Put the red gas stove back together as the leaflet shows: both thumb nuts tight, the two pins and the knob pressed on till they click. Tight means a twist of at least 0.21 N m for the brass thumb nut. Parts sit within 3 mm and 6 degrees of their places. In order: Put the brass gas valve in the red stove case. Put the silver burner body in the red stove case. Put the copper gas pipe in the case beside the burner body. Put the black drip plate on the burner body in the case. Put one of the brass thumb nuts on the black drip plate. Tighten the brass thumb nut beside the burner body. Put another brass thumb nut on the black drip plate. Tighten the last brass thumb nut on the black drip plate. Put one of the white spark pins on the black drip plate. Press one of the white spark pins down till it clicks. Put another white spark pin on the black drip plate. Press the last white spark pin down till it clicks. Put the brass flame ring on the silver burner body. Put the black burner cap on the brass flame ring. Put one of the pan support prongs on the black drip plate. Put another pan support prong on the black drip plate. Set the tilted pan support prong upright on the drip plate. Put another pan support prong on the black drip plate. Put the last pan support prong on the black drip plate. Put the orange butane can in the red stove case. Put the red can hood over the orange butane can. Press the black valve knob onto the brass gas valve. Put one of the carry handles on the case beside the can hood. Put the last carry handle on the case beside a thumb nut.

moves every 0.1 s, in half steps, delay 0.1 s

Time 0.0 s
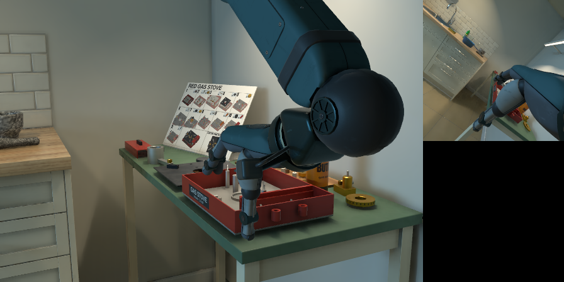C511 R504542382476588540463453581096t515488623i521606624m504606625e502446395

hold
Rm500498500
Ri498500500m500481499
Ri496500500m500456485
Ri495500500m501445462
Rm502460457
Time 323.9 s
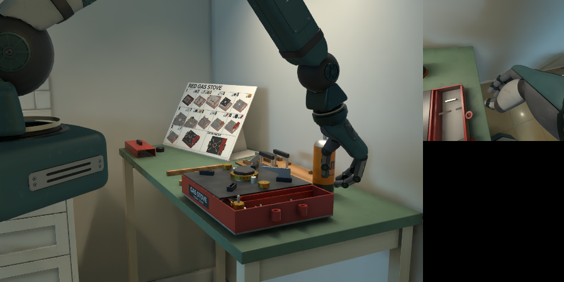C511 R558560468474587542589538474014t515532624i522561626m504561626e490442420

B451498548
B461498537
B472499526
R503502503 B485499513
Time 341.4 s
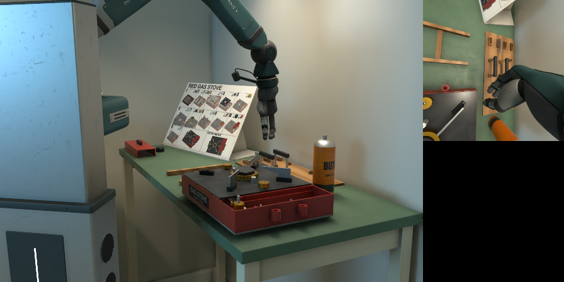C511 R540555571494588453540546579014t515532624i521561625m504561625e474438541

R501498608541552477500
R497498606543550483500
R497498606549548486500
R498504604552546489500
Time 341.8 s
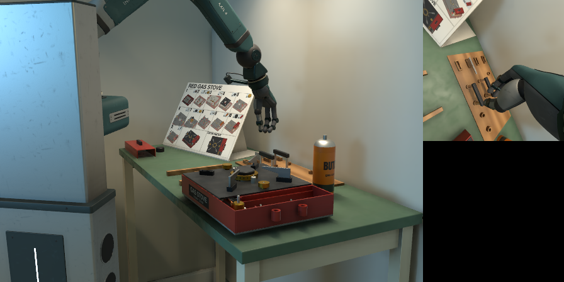C511 R540555595494598483574515565014t515532624i521561625m504561625e470438547

R497510600555544493500
R498532585547536496500
R497564562536524499500
R499578535523514499500
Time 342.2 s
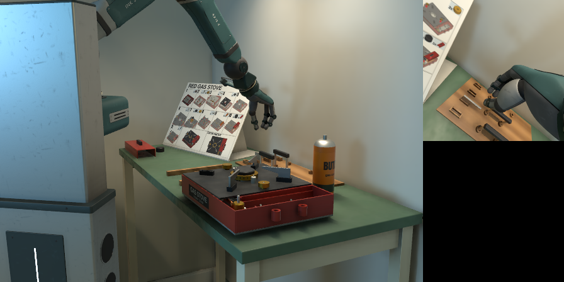C511 R540559616498598520590493542014t515532624i521561625m504561625e472446555

R500568515
R499544502
R500518500
hold
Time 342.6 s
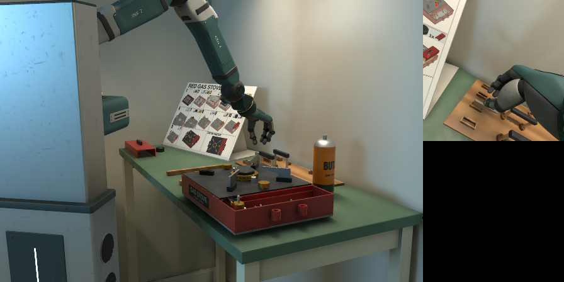C511 R540571619499596527592490538014t515532624i521561625m504561625e475453558

R500500500
hold
R500510500
R499524504502500501500
R498534508
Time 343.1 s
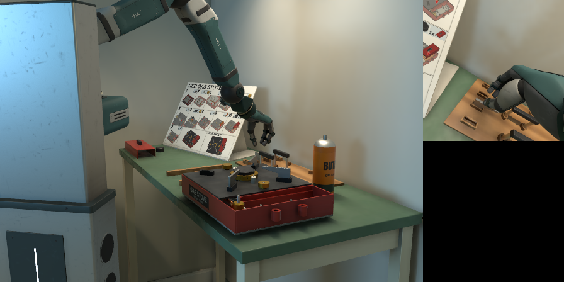C511 R540572619499596527592490538014t515532624i521561625m504561625e476454559

R495540509502500501500
R495536509
R498530508
R496522505
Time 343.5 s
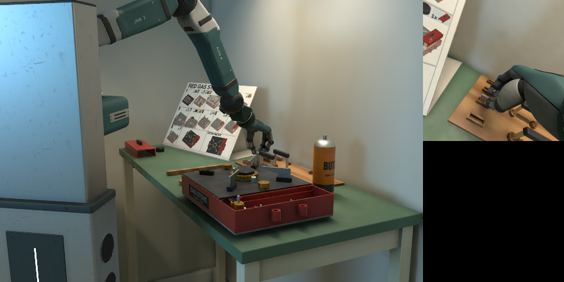C511 R539581622499596528592490538014t515532624i521561625m504561625e478461562

hold
R500502500500500500500
R500500500
hold
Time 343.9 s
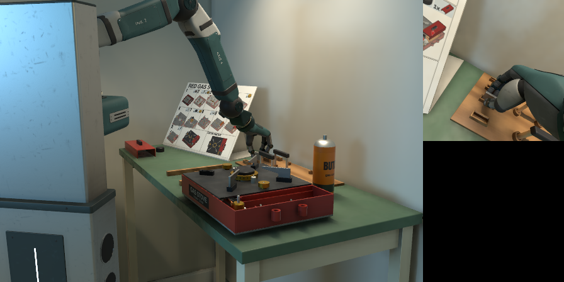C511 R539583622499596529592490538014t515532624i521561625m504561625e478462562

Rt500506500i500496500m500496500
hold
Ri500495500m500496500
Rt500505500i500495500m501496500
Rt500505500i500495500m500496500
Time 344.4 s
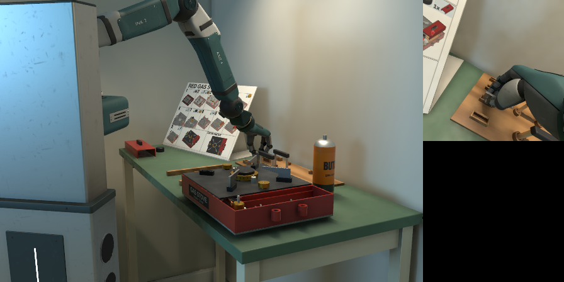C511 R539583622499596529592490538005t515537625i521557625m504558625e478462562

Rt500500499i500499500m500495500
Rt500504498i500497498m500499499
Rt501510497i499494498m501499499
Rt501515495i499492497m501498498
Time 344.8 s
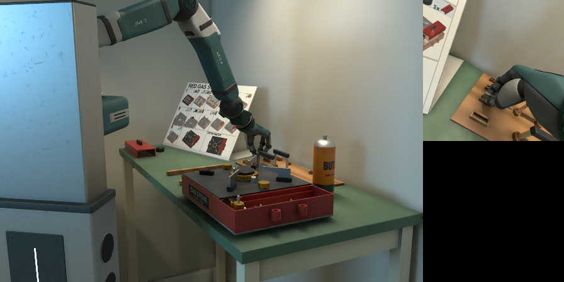C511 R539583622499596529592490538002t515538624i521554625m504555625e478462562

Rt501515495i499491497m500496498
hold
Rt502519492i499487494m500494497
Rt503523490i499484493m501492496
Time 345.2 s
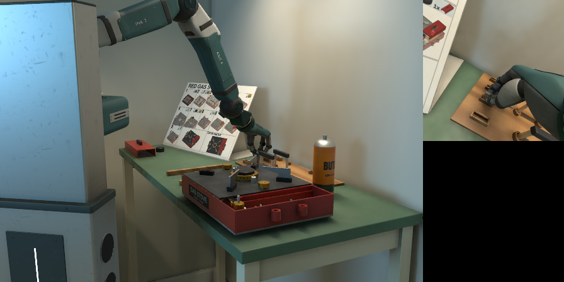C511 R539583622499596529592490538000t515540624i521554626m504555625e478462562

hold
hold
R500490500
R500472500
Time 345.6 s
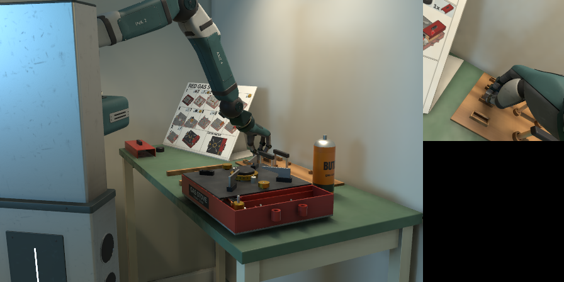C511 R539583622499596529592490538000t515540624i522554625m505555625e478462562

R500450500
R500428500
R500410500
R501398498
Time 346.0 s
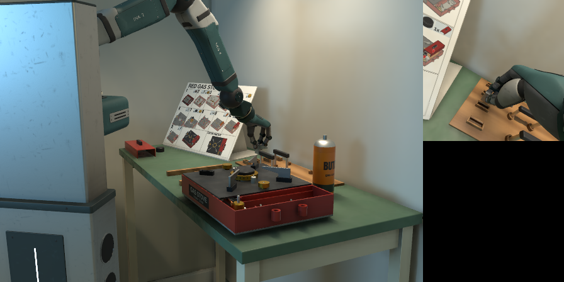C511 R539573622499596529592490538000t515540624i522554625m505555625e475455560

R503396484500502500500
R508404463500506500500
R515428435497510501500
R521462410497514501500
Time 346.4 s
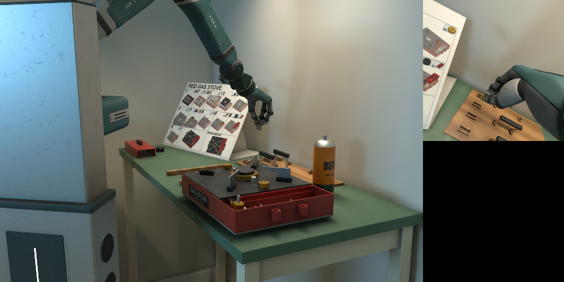C511 R540549616500596529593489535000t515540624i522554625m505555625e467437549

R525486397498518499500
R528498393498518499500
R527500391498518499500
R527500389498520499500
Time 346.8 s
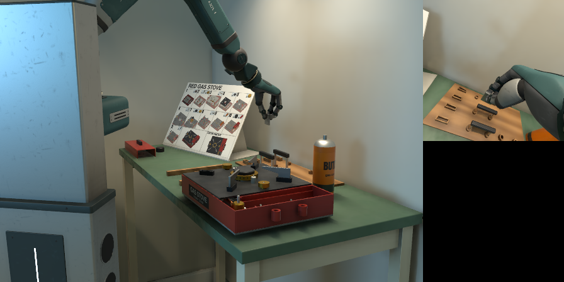C511 R545546597503596528596490525000t515540624i522554625m505555625e467433542

R528500387497520501500
R528500387497520501500
R527500389498522499500
R528502387498522499500
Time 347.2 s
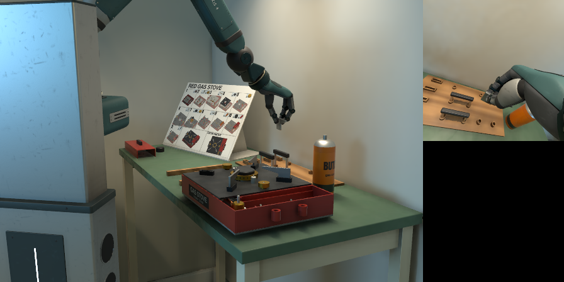C511 R552546571508596526599490508000t515540624i522554625m505555625e469430531

R528500387498522499500
R527500389498522499500
R526500387498522499500
R526500387498520499500
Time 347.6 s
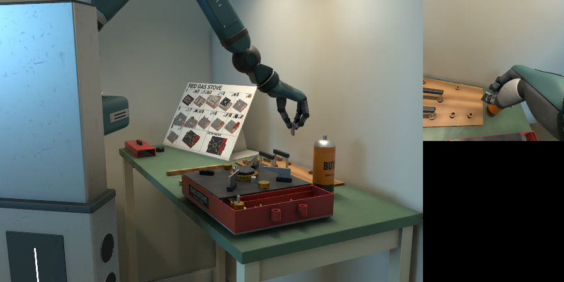C511 R558546548512596524599490492000t515540624i522554625m505555625e471429522

R528498387497520501500t504523490
R528500387497520501500
R525502388498520499500
R524502392498520499500
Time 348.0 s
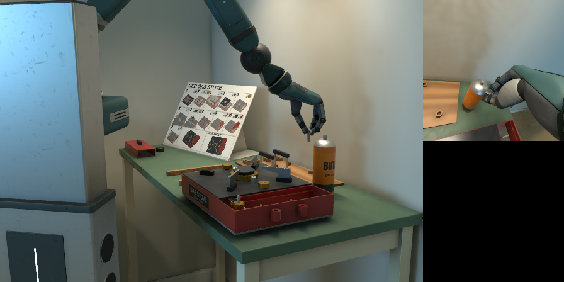C511 R564546524515597521597490477000t516540624i522554625m505555625e473430513

R520512412498516499500
R511526445498510499500
R505530472
hold
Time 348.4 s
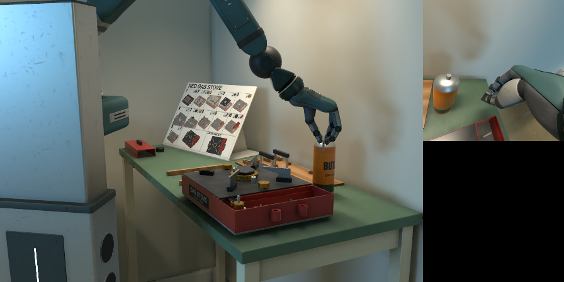C511 R568549509517597519594490468000t516540624i522554625m505555625e476433509

hold
hold
hold
B500500501
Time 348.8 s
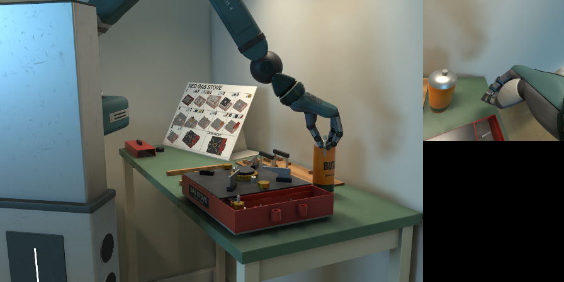C511 R568551508517597519594490467000t516540624i522554625m505555625e477434508

B500500505
B500500506
B500500505
B497500506
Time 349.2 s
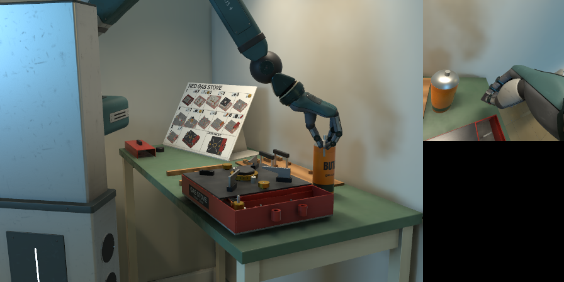C511 R568551509517597519594490468000t516540624i522554625m505555625e477434508

B491500511
R499500497 B485500516
B480500520
R500500500 B474500525
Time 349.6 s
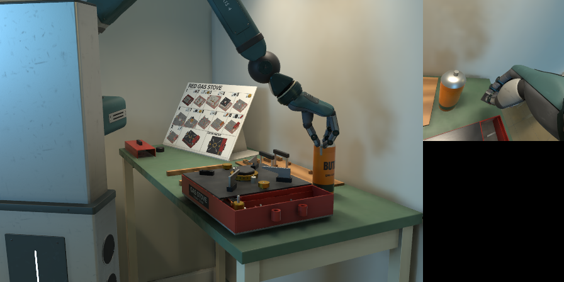C511 R566551513516597520596490474000t516540624i522554625m505555625e475434507

B468500531
Rt505522490 B464499537
R498498499 B459499545
B455499550
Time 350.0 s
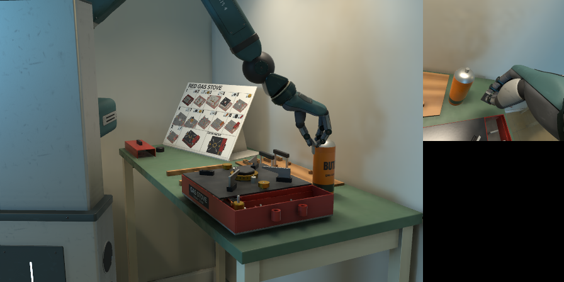C511 R561551518513597522598490486000t516540624i522554625m505555625e471434499

R500500500 B451499556
B447498563
B443498568
B441497572
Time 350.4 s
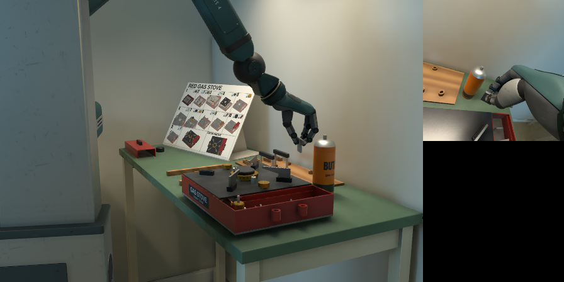C511 R554551522510597523599490502000t516540624i522554625m505555625e469434490

R500500500 B438497577
R499500502 B437496579
B435496582
R499500502500500500500 B434495583
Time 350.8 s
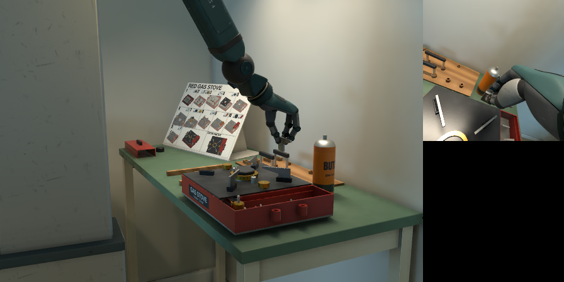C511 R541551526503597525596490527000t516540624i522554625m505555625e467434472

B433495584
B433495583
B434495582
B435495581
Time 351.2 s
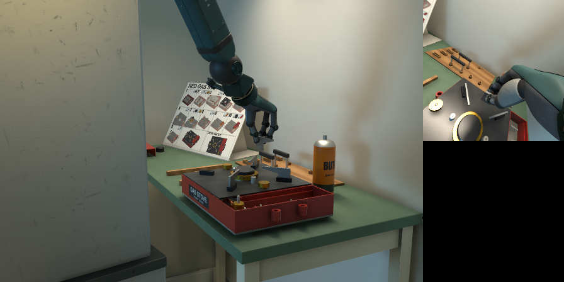C511 R527551528497597525586490551000t516540624i522554625m505555625e469434456

B436495580
B438495577
B440495573
B443496569
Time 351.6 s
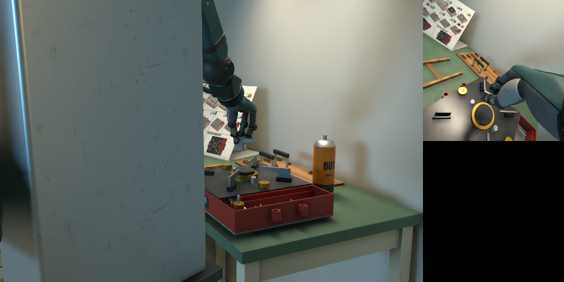C511 R514551526491597524571490570000t517540624i522554625m505555625e475434443

R502500501 B446496565
B450497561
B454497555
B459497550
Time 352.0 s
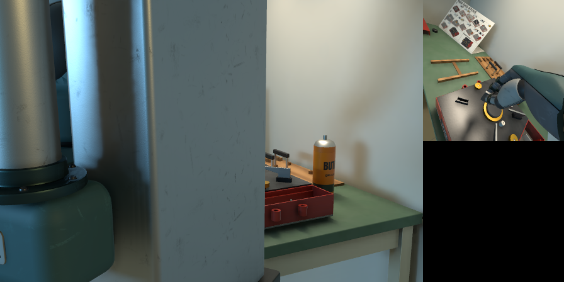C511 R505551522486597521556490582000t517540624i522554625m505555625e482434433

B464498544
B469498536
R500500500 B474498530
B479499522
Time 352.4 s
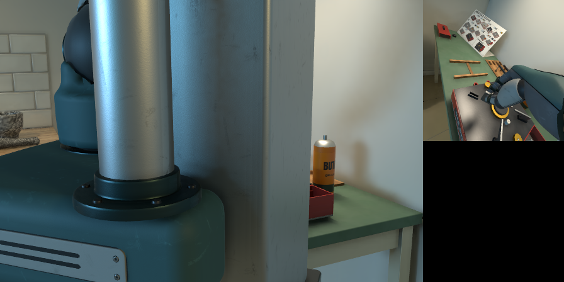C511 R497551518483597519543490589000t517540624i522554625m505555625e487434428

Rt503522491m500491496 B485499514
R502500501 B490499510
hold
hold
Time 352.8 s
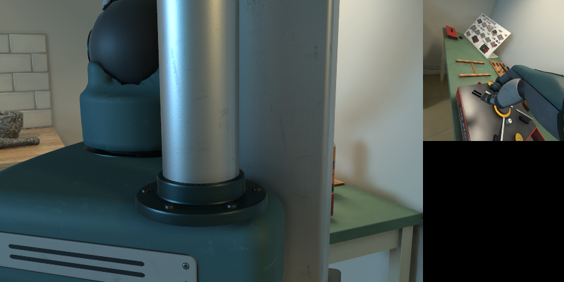C511 R497551517483597519540490591000t516540624i522554625m505555625e490434426

hold
hold
R500498500
hold
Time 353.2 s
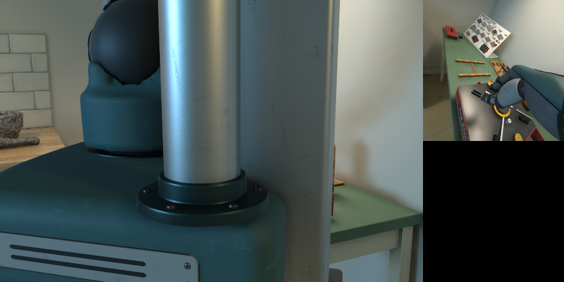C511 R497551517483597519540490591000t516540624i522554625m505555625e490434426

hold
hold
hold
R499514516
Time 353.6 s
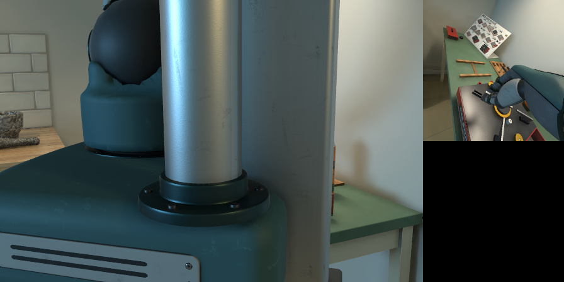C511 R497551517483597519540490591000t516540624i522554625m505555625e490434426

R497528535497500501500
R495542549497500503500
R494548557497500503500
R495542549497500503500
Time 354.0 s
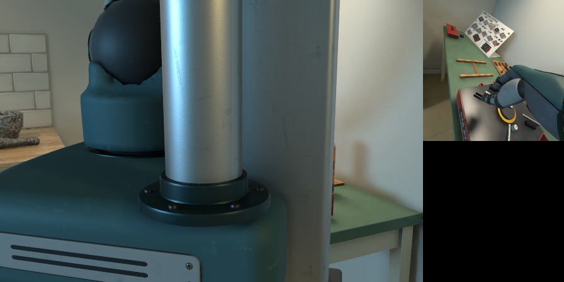C511 R496556523482597517540491591000t516540624i522554625m505555625e490440432

R497530535
R501514517
R501504504
hold
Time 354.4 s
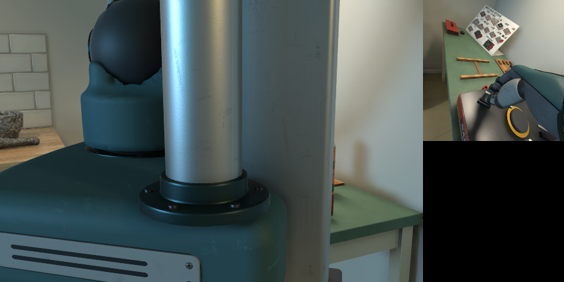C511 R495563531480597515540494591000t516540624i522554625m505555625e490448438

hold
R502506501502502501500
R506512502504504501500
R504514501
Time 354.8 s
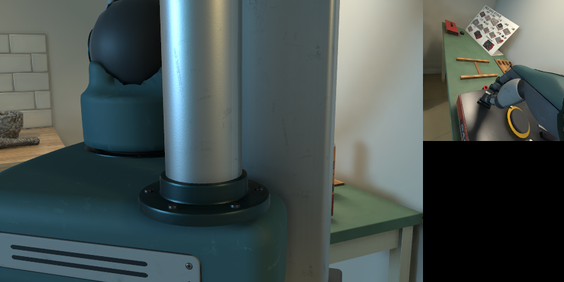C511 R495564531480597517541493591000t516540624i522554625m505555625e490450439

R500512500
hold
R500502500500500500500
hold
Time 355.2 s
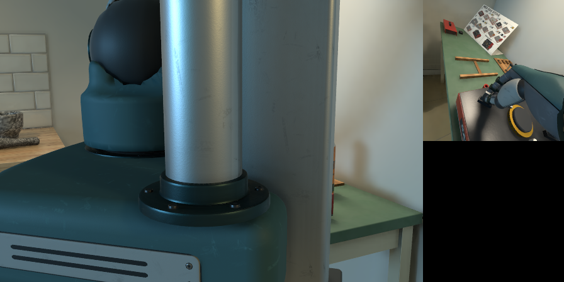C511 R496566532480596518541492591000t516540624i522554625m505555625e491451440

hold
R500508500
R500514500
R500510500
